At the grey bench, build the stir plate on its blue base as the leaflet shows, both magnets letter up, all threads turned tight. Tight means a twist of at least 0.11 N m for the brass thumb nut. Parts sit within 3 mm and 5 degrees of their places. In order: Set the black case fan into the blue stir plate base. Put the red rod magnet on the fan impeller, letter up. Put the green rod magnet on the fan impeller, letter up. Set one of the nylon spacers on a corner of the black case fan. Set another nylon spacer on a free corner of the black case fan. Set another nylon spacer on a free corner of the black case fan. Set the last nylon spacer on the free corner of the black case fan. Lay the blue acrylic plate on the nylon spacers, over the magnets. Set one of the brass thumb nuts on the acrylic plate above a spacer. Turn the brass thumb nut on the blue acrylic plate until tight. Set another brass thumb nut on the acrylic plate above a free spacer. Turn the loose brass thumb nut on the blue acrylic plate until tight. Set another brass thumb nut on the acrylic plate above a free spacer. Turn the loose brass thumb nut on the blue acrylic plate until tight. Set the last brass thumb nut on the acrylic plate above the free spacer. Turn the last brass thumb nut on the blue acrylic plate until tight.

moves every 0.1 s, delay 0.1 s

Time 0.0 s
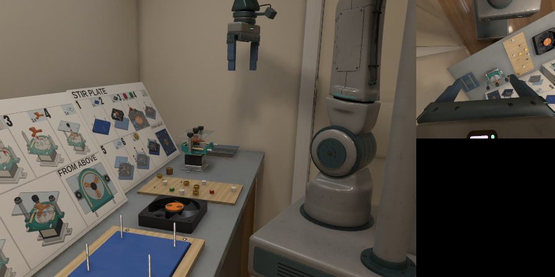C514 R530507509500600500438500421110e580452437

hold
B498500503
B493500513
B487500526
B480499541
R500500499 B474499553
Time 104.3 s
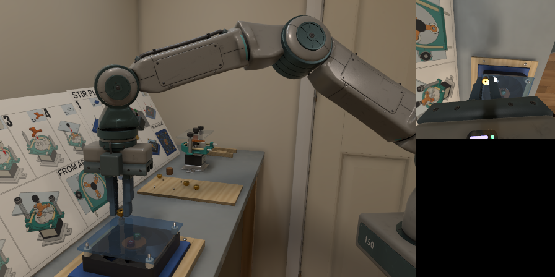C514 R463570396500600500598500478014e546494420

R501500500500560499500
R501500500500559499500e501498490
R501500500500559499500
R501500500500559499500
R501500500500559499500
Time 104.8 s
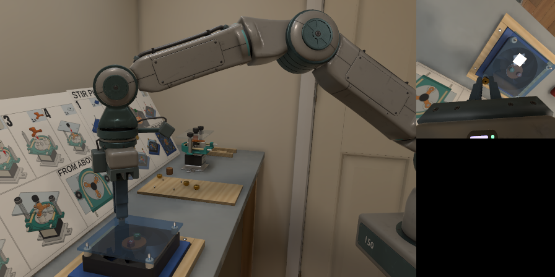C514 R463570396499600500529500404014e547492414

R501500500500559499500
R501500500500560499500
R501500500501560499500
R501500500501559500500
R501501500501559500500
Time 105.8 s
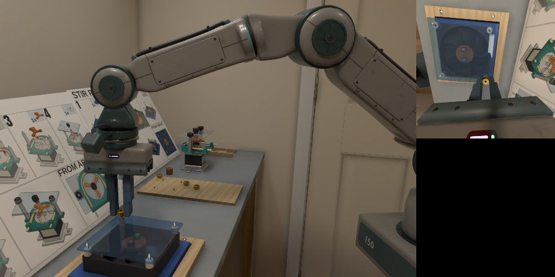C514 R463570397500600500402500522014e549490401

R500501500500559500500
R500501500500555500500
R500501500500536500500
R500501500500515500510
hold
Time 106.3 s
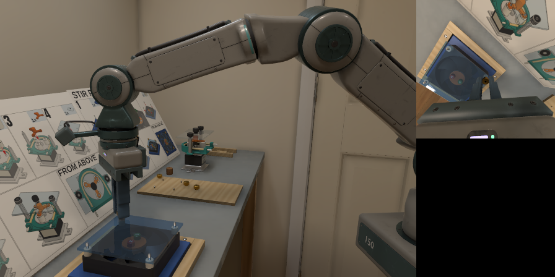C514 R463570397500600500451500587017e549491395

R500500500
hold
R500499500500496500500
R500500500500477500500
R500500500500455500500
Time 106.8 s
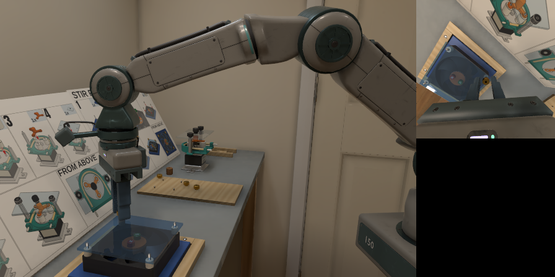C514 R463571396500600500448500585024e549491395

R500500501500443500500
R500499500500441500500
R500500500500441500500
R500500500500441500500e499499516
R500500500500441500500
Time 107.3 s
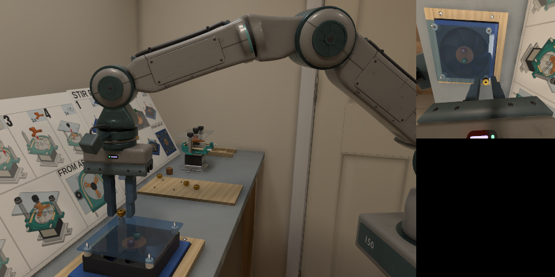C514 R463571396500600500400500503024e549491400

R500499500499440500500
R500500500499440500500
R500500501500441500500
R500500501500441500500
R500500499500441500500
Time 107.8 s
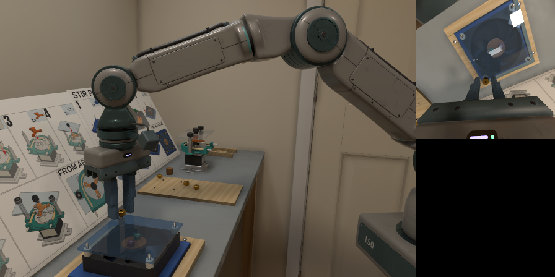C514 R463570397500600500447500415024e548491407

R500500500500441500500
R500500500500441500500
R500499500500440500500
R500500500500440500500
R500500500499441500500
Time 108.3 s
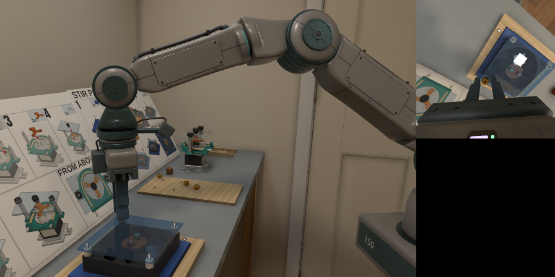C514 R463570396500600500547500412024e547492413

R501500500499441500500e498505516
R500500501500441500500
R500500500500441500500
R500500499500441500500
R500500500500440500500
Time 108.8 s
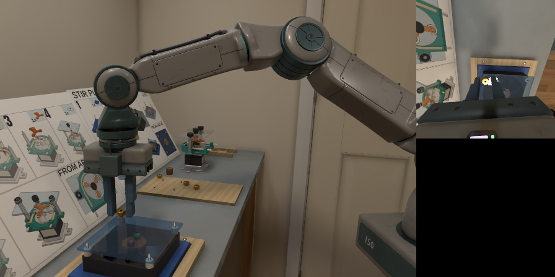C514 R463571396500600500600500496024e546495420

R500499501500440500500
R500499500499441500500
R500500500499441500500
R500500500500445501500e497508513
R500500500500464501500
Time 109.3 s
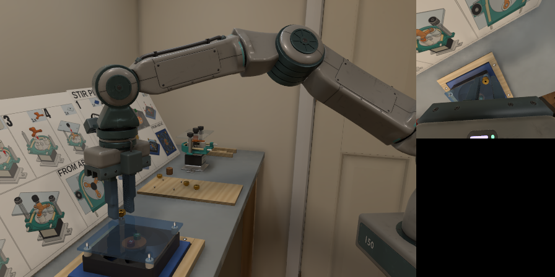C514 R463570396500600500553500585024e545498425

R500500500500485500500
hold
hold
R500500501500501500475
hold
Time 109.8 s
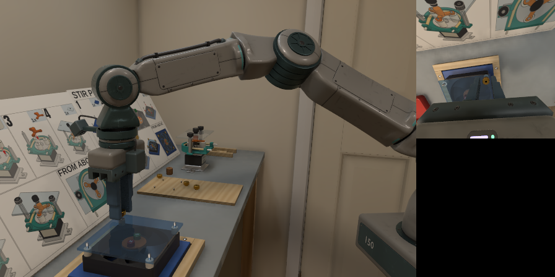C514 R463570396500600500533500594024e544500427

R500500500
hold
R500500500500504500500
R500500500500523500500
R500500500500544500500
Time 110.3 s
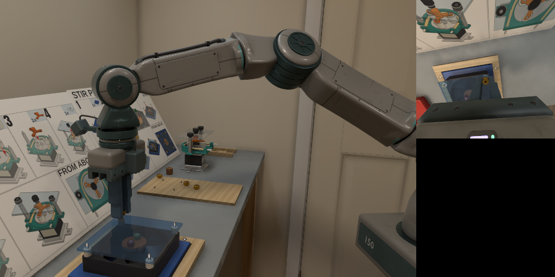C514 R463571396500600500538500592014e544499427

R500500500500556500500
R500500500500559500500
R500500500500560500500
R500500500500560500500
R501500500500559500500
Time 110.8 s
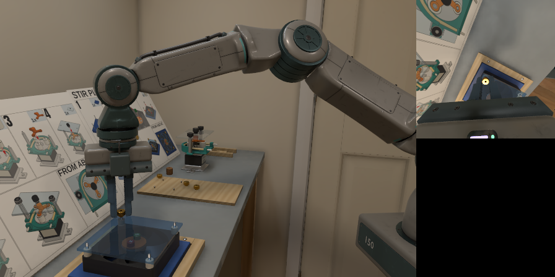C514 R463571396500600500598500519014e546496422

R501500500501559500500
R501500500501559499500
R500500500500559499500
R500500500500559500500e501497491
R501500500500560500500
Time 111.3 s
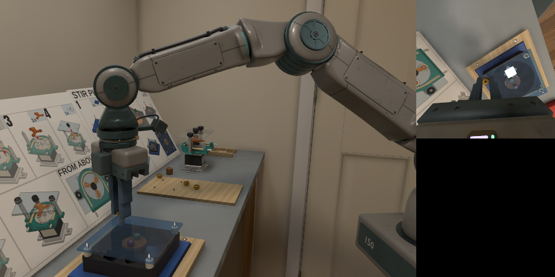C514 R463570396500600500566500425014e547493416

R501500500500560500500
R501500500500559499500
R501500500500559499500
R501501500500559499500
R501501500501559500500
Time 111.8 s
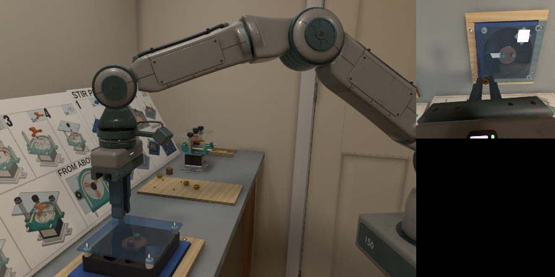C514 R463570397500600500468500405014e548491410

R501501500501559500500
R501501500500560499500
R501501500500560499500
R501501500500559499500
R500501500500559500500
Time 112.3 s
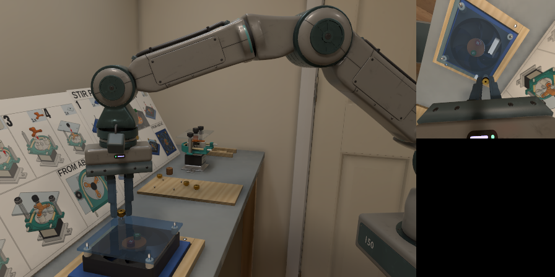C514 R463570397500600500402500481014e548491403

R500501500500559499500e500502490
R500501500501560499500
R500501500501560499500
R500501500501555500500
R500501500500536500500
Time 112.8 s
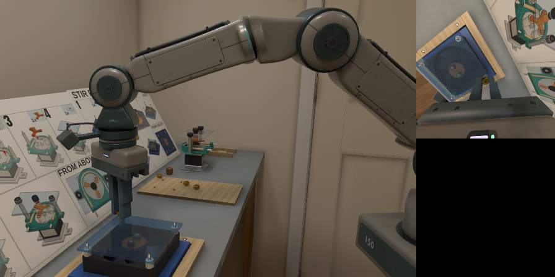C514 R463571396500600500434500575014e549491397

R500501500500515500510
R500501500500503500509
hold
hold
R500499500500495500500
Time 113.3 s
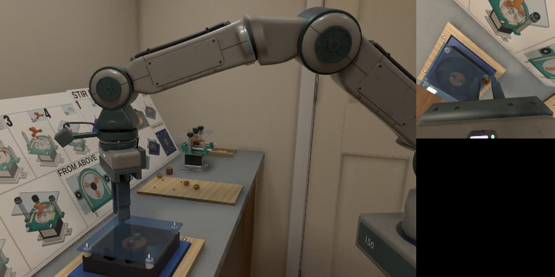C514 R463571396500600500452500588023e549492395

R500499500500476500500
R500499500500455500500
R500500501500443501500
R500500500500441500500
R500500500500441500500
